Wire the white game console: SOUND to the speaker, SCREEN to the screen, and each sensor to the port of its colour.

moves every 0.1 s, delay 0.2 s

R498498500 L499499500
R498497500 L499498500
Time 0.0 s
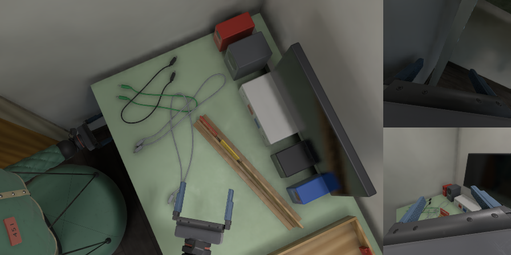C582 R515754249517507598596475485110e466853138 L418944319584507553553483417110e297856233

R498494501e500495500 L499495500e501496500
R499489501e499490500 L500490500e501490501
R499484500e498485500 L500484500e501485501
R498480500e499481500 L499480500e501481500
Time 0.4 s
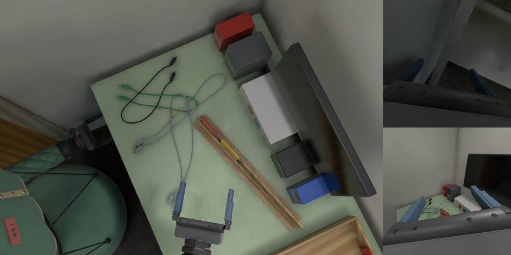C582 R515751249517507598596475485110e466851138 L418942319584507553553483417110e297854233

R498476501e501478500 L499477500e500479499
R498472501e505476501 L499473500e499477499
R498472500e506476501 L500472501e498477499
R498475500e503478501 L500475501e499478499
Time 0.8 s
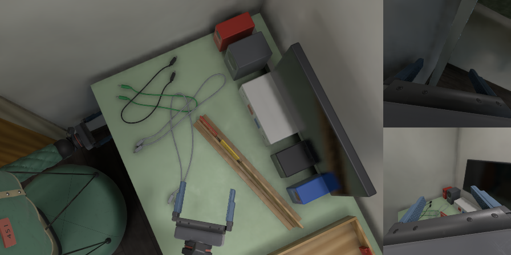C582 R515742249517507598596475485110e467842138 L418933319584507553553483417110e297845233

R499478500e499479500 L500479500e501480500
R499478501e499479500 L499480500e502480500
R498477501e500478500 L499478500e501479500
R498478500e499480500 L499478500e501480501
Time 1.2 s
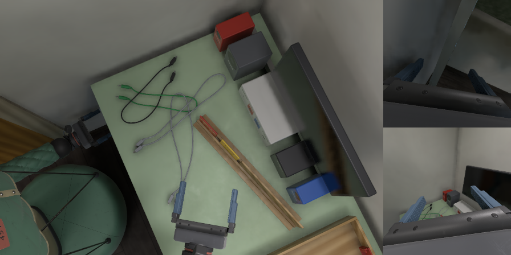C582 R515734249517507598596475485110e468835138 L418924319584507553553483417110e296839233

R498478500e500480500 L500478500e500480501
R498478500e500479500 L500478500e501480501
R498479501e499480500 L499480500e502480500
R499478501e500479500 L499479500e502480500
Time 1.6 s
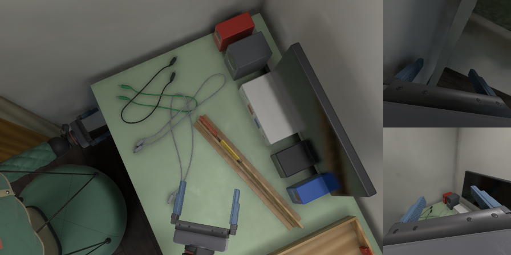C582 R515724249517507598596475485110e468824138 L418914319584507553553483417110e296827233

R499478500e499479500 L499479501e501480501
R498477500e499479500 L499478501e501479501
R498477501e500479500 L499478500e501479500
R498477501e501479500 L500477500e501479500
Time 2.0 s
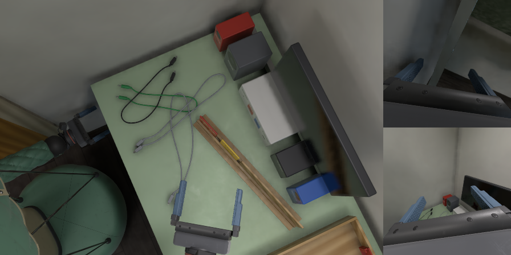C582 R515715249517507598596475485110e468815138 L418905319584507553553483417110e296818233

R498477500e500479500 L500477500e501479500
R498479500e499480500 L499479500e501480501
R498478500e500479500 L499479500e501479500
R498477501e500479500 L499479500e501479500
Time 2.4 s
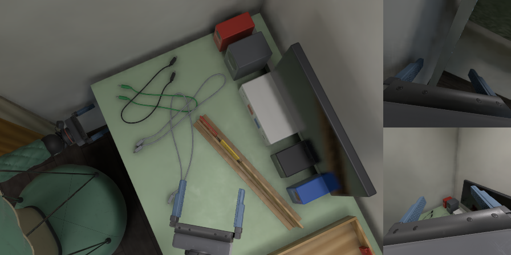C582 R515706249517507598596475485110e468807138 L418896319584507553553483417110e296810233

R498478501e500479500 L499479500e501480500
R498478501e500479500 L499478500e501479500
R498479500e498480500 L499479501e501480501
R498481500e495481499 L499482500e503481502
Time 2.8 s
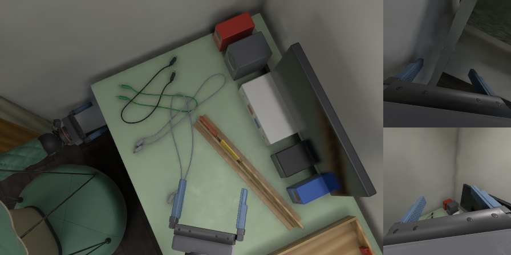C582 R515697249517507598596475485110e468798138 L418888319584507553553483417110e296801233

R498486500e494484498 L499487500e504484503
R498491501e496491499 L500492500e503491501
hold
L499498500
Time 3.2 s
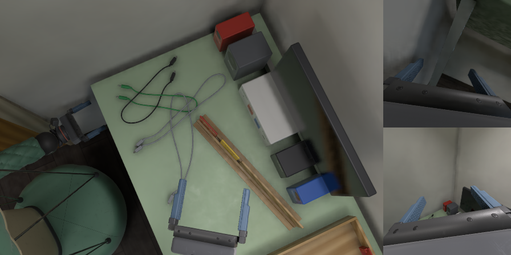C582 R515692249517507598596475485110e466791138 L418882319584507553553483417110e297794234

R499498500
hold
hold
B500499501
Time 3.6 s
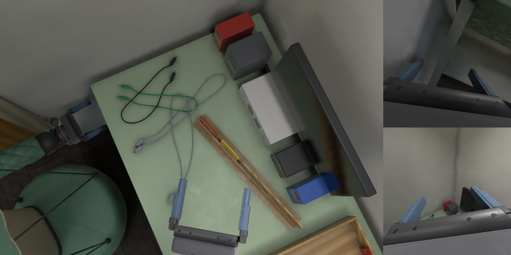C582 R516692249517507598596475485110e466791138 L418882319584507553553483417110e297794233

B498495505
B494488512
B490480521
B487472528
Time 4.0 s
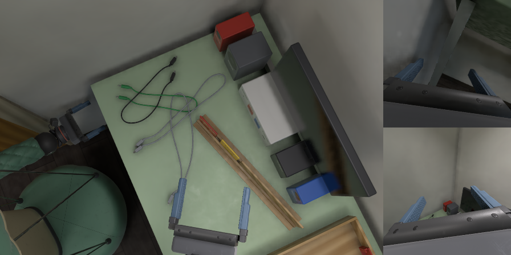C582 R515692250515507599596475487110e467791137 L417882318584507554555483418110e297794230

B485465535
B482458541
B480453547
B479450550
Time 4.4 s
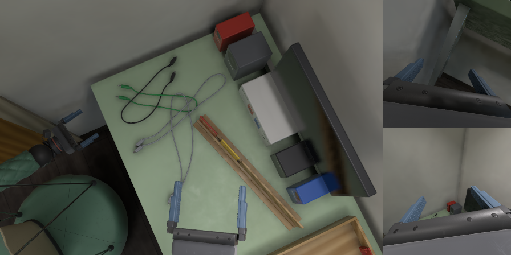C582 R513691249506507600597475496110e477791132 L408882307578507562563483424110e298794208

B477445555
B477445555
B476442557
B476443557
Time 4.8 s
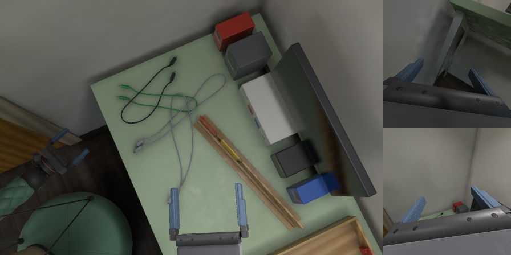C582 R510691248490507599596475511110e492791128 L398882290567507574574483434110e304794175

B476445555
B478447553
B480451548
B482457542
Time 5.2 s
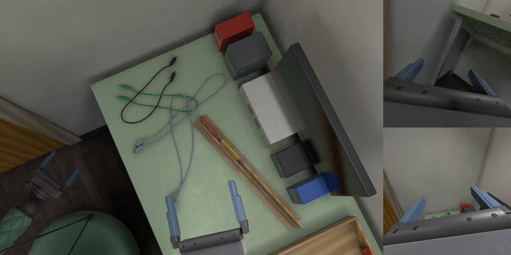C582 R507691247474507596593475527110e509791125 L390882269555507584583483447110e316794141

B483463537
B486470531
B490477523
B493484515
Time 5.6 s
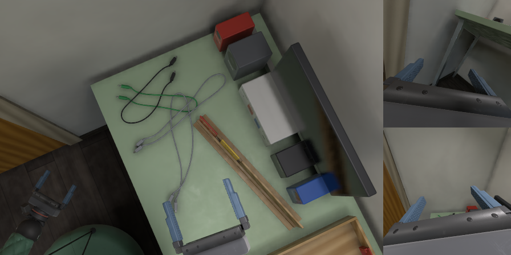C582 R506692246464507593590475537110e521791126 L386882255545507589589483457110e327794120

B497493507
hold
hold
hold
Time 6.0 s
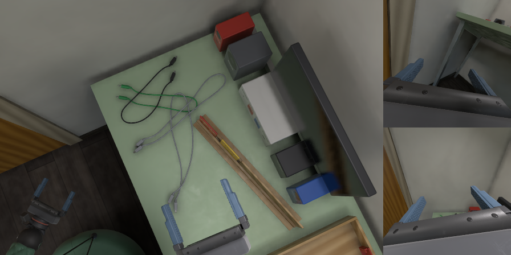C582 R505691246461507592589475539110e524791126 L386882252542507590590483459110e330794115

hold
hold
hold
hold
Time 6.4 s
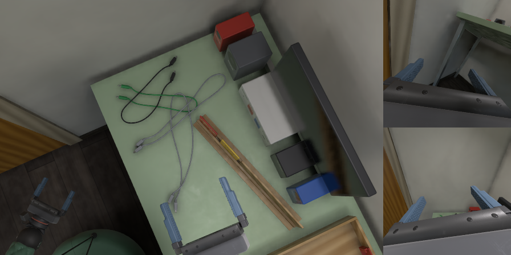C582 R505691246461507592589475539110e524791125 L386882252542507590590483459110e330794114

hold
hold
R497498500
R494497500501498500500
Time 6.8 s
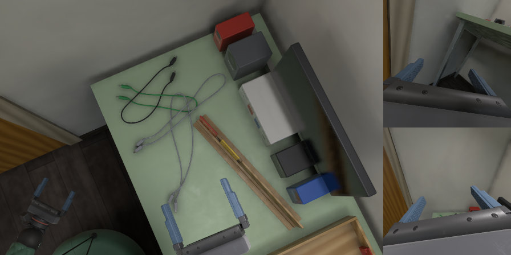C582 R505691246461507592589475539110e524791125 L386882252542507590590483459110e330794114

R490494502502496501500e505497501
R485492504504494501500e509495502
R480489506505492501500e512493503
R475488508506490502500e514492505
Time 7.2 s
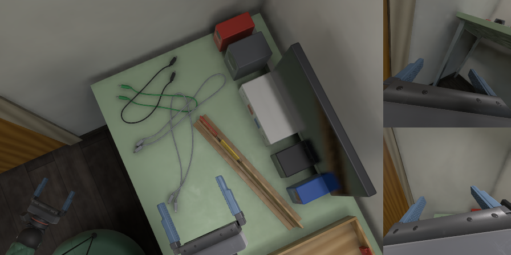C582 R502690247457504590587475543110e526790126 L386882252542507590590483459110e330794114

R472485508507488504500e516489506
R469485508507486506500e518488506
R468484508507486507500e520486507
R468484509507486508500e522484507
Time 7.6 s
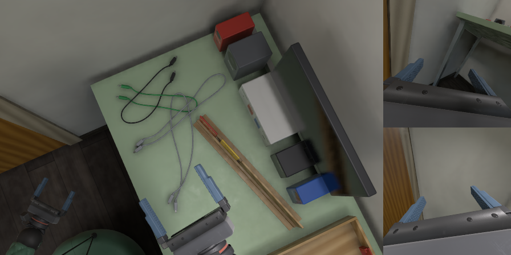C582 R493685250444495583581475553110e530787128 L386882252542507590590483459110e330794114

R470484510507486510500e524482507
R473485511505487512500e526480507
R478489514503490515500e526479506
R483493518501492516500e526478505
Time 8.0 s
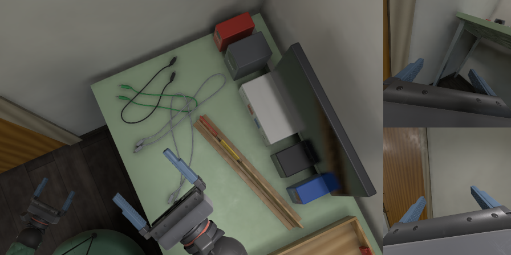C582 R479679255430477567571481568110e542778132 L386882252542507590590483459110e330794114

R489499522499495517500e526476505
R496506527495498517500e526475504
R503514532492502517500e526474503
R510523536489505516500e525472502
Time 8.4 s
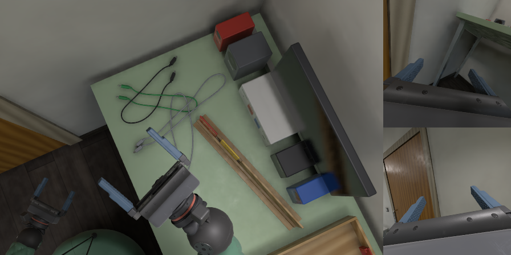C582 R475679265432461563568500573110e554768134 L386882252542507590590483459110e330794114

R517535539485509514500e525472500
R524547540482512512500e525470498
R532559540479516510500e525468496
R538570536476518508500e524467495
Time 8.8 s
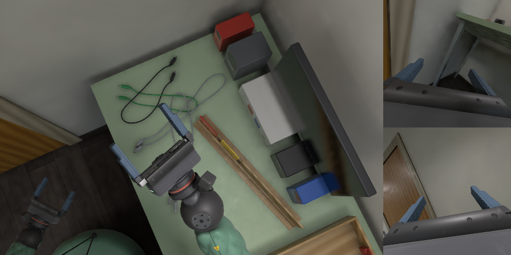C582 R482693281449463578573529562110e564756134 L386882252542507590590483459110e330794114

R545585531472521505500e525465494
R549591521472521502500e523465494
R551590509472521499500e521465496
R553590498470520497500e519466496
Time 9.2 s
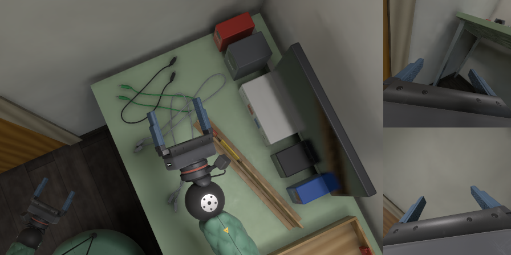C582 R501727294476492597582551525110e573743131 L386882252542507590590483459110e330794114

R554589486470520496500e517468496
R557587475470519494500e516468495
R555579466470517493500e514471495
R553571459471516493500e511475495
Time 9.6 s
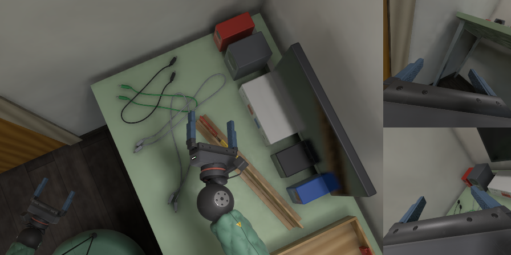C582 R525765290505533594586547479110e580730129 L386882252542507590590483459110e330794114

R550563454473515494500e509478495
R545554453476513494500e508480495
R539545453478511495500e507482495
R533535456480510495500e505486496
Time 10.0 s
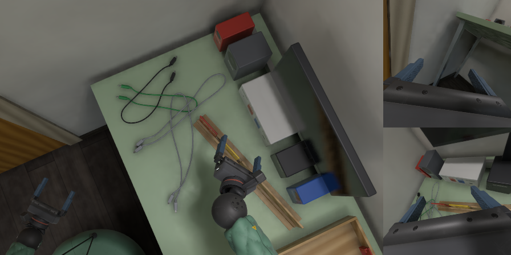C582 R544791274525561575582527450110e584723126 L386882252542507590590483459110e330794114

R526526462483508496500e504489497
R520519469487506498500e503492497
R514513477490504498500e502495498
R508507485494503499500e501497500
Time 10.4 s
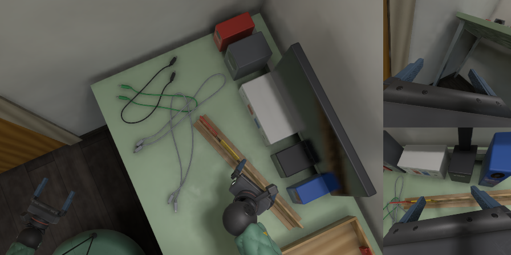C582 R559806255539577550575505434110e587715123 L386882252542507590590483459110e330794114

R502502493
hold
hold
hold
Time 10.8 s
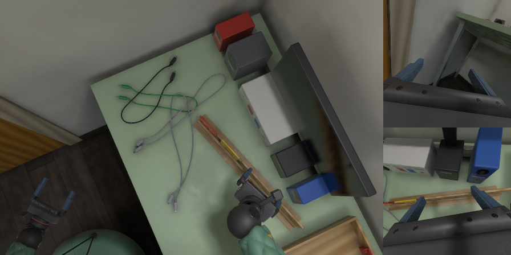C582 R562809251541579545573501432110e587714122 L386882252542507590590483459110e330794114

hold
hold
R497496500
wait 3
R502500502497500501460 L502491502499503500460e497498498
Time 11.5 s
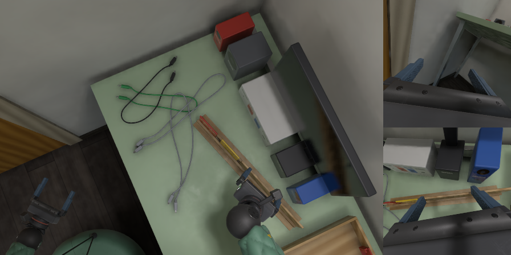C582 R561808252541579545573501432110e587714122 L386882252542507590590483459110e330794114

R505502505495501504460 L505481504498506501460e491496496
R507503508493502507460 L509471505497508502460e483494496
R508505508492502508460 L514465505497510502460e469494500
R509508508490502510460 L520460501495512502460e452493507
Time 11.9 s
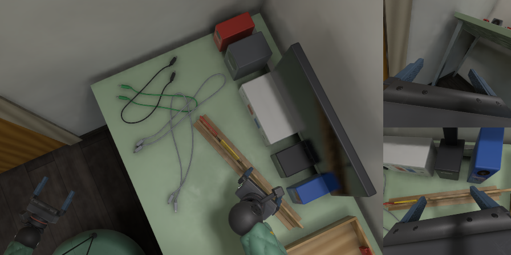C582 R563809253539582542573500432095e587714124 L387878252546509588588483456104e328793113

R510511508488503511460 L527457497494513502460e441491516
R507515507487503512473 L532456491492513502475e438490525
R504519504488503513500 L534459487491513502500e439491534
R500523500488502513500 L536461484491512502500e442492543
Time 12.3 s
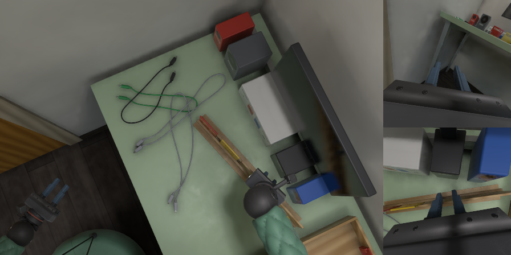C582 R567814257526593526570500429006e587714133 L397860253561518578580482442018e304788118

R499524498489502511500 L537461483490511503500
R498526498493501507500 L537464482489510504500
R499529499497501503500 L538465484488510505500
R499525499 L539467490488509506500
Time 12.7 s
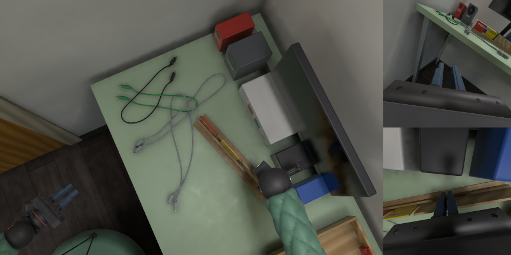C582 R568824257511599509568500426005e584718140 L412844247571531564570476433018e282785136

R499518500 L539468499487508508500
R498509498 L537473511489505509500
R495502496 L535476523491503510500e522514578
R493498493 L533478532493501509500e532516567
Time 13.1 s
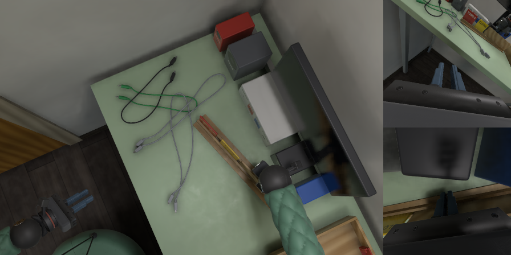C582 R568834257509599508567500426005e582722142 L429831244573548549566470431018e276787170

R491497491 L529479537495500508500e536514559
R489497490 L526479540497498507500e538512551
R488498490 L524478542498497506500e540511545
R488498491 L522478543499497505500e541509541
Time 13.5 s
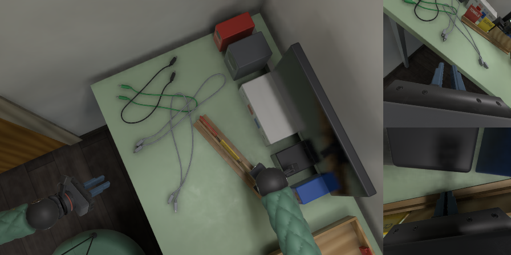C582 R565835255509599508567500426005e583721140 L442823258566561543569473433018e289793193

R490498492 L521479540501498505500e538506538
R492498494 L514486526504502506500e525500534
R495498496 L506497510506507508500e510495529
R499494499 L501505498508511509500e500492525
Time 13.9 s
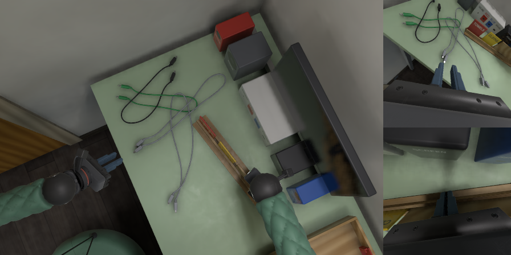C582 R561835251509599508567500426005e583721138 L452815275559567545573479435018e302795208

R502488502 L500508495508512508500e498492522
R502479503 L501516495507510506500
R501472501 L503522496505508505500
R500465500502499497500 L504521499
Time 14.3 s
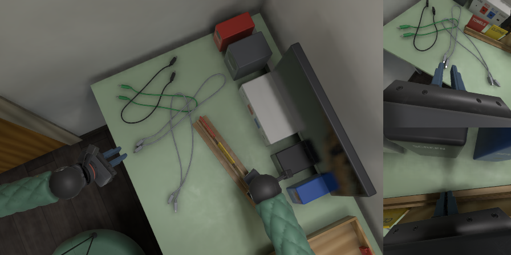C582 R562832251509599508567500426005e584719137 L453817275558569544564495424018e301792216

R500463500505499494500 L504515501501502501500
R498467500508498491500 L502507501
R498473499511497489500
R494477497512496488500
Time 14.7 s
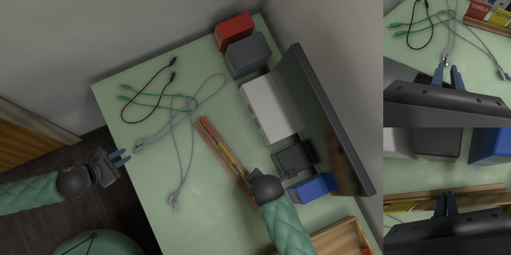C582 R562818252515598513568499427005e587714132 L455826275558570543560500420018e302792218

R493479495512496487500
R491483495511497489500e501497490 L499499500
R493487495509498491500
R493489496507498493500
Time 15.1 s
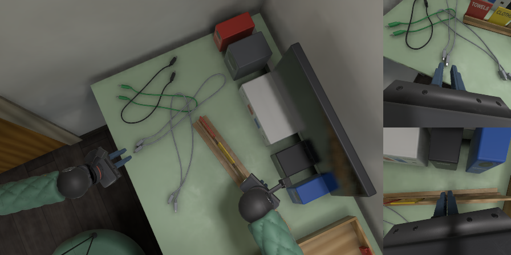C582 R560809251530590530572499431005e588712125 L455826275558569543560500420018e302792218

R494492496505499495500
R496494497503499497500
hold
R499498499
